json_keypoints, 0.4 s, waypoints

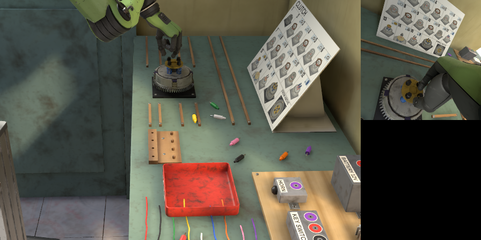R 392 -482 127, 3 2 -100, -26 -97 -3, 8, tips 15 30 124, 16 63 125, 6 44 74, -10 40 66. Base. Camera -1110 -671 814, 85 8 -53, 11 -99 3
{"arm": {"points": [388.5, -484.7, 246.7, 395.8, -468.7, 127.2, 388.6, -495.7, 126.4], "thumb": [15.3, 30.5, 123.9], "index": [15.6, 63.0, 125.2], "middle": [6.3, 43.8, 74.4], "ring": [-10.0, 40.3, 65.7]}, "base": [0.0, 0.0, 0.000]}

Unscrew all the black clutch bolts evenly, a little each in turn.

{"arm": {"points": [400.3, -488.8, 233.1, 411.2, -469.4, 114.3, 403.0, -495.8, 112.5], "thumb": [15.4, 30.4, 123.9], "index": [15.6, 62.9, 125.1], "middle": [6.2, 43.9, 74.8], "ring": [-9.9, 40.3, 65.8]}}
